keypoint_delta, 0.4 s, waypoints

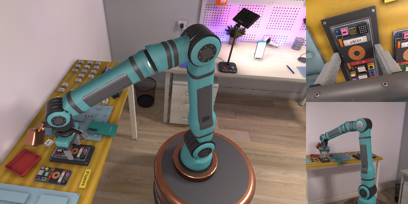R -334 772 546, 0 100 0, -14 0 -99, 66. Camera 809, 0 67 74, 100 0 0

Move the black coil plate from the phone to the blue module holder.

R500503501500500499501500499
